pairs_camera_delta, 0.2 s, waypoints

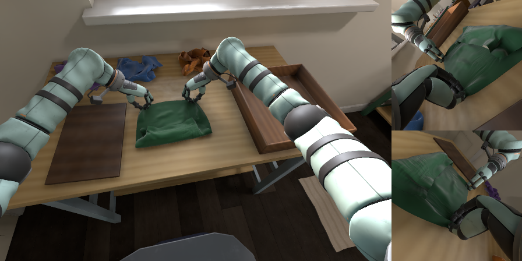R -7 -111 640, -7 54 84, -99 8 -14, 3, tips 14 33 102, 17 47 103, 4 52 104. L -186 -82 612, -2 53 85, -98 17 -13, 3, tips 14 -34 102, 18 -47 103, 4 -51 104. Base. Camera 488, 5 -54 -84

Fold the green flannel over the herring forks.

R: position x=-2 y=+2 z=+3 rotation rx=-0.2 ry=+0.2 rz=-0.2 grip=-3 thumb thumb_x=+0 thumb_y=+2 thumb_z=-1 index index_x=+0 index_y=-1 index_z=-1 middle middle_x=+0 middle_y=-2 middle_z=+0 | L: position x=+2 y=+2 z=+3 rotation rx=-1.1 ry=-0.1 rz=+0.0 grip=-3 thumb thumb_x=+0 thumb_y=-3 thumb_z=-1 index index_x=+0 index_y=+2 index_z=+0 middle middle_x=+0 middle_y=+2 middle_z=+0 | base forward=+0 left=+0 turn_left=+0.0
